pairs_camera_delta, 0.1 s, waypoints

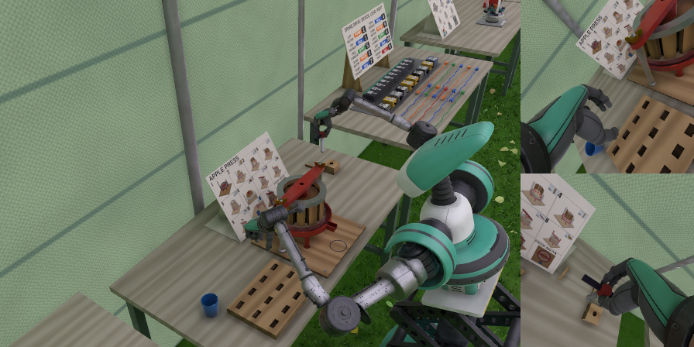R 273 -176 2122, 4 82 57, -82 -30 49, 18, tips 15 30 124, 23 62 125, 6 62 125, -10 43 55, -22 42 51. L 10 229 1589, 4 82 57, 49 48 -73, 42, tips 15 -18 124, 24 -75 125, 6 -75 125, -10 -40 66, -21 -39 60. Base. Camera 1309, -4 -82 -57

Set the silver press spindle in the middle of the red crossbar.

R: position x=-69 y=+21 z=-132 rotation rx=-0.5 ry=+0.0 rz=+0.0 grip=-15 thumb thumb_x=+2 thumb_y=+19 thumb_z=-7 index index_x=-2 index_y=-11 index_z=-3 middle middle_x=+0 middle_y=-9 middle_z=-4 ring ring_x=+0 ring_y=+0 ring_z=+0 little little_x=+1 little_y=+0 little_z=+1 | L: position x=+0 y=+0 z=+0 rotation rx=-0.1 ry=-0.2 rz=+0.2 grip=-1 thumb thumb_x=+0 thumb_y=-1 thumb_z=+0 index index_x=+0 index_y=+0 index_z=+0 ring ring_x=+0 ring_y=+0 ring_z=+0 little little_x=+0 little_y=+0 little_z=+0 | base forward=+0 left=+0 turn_left=+0.1
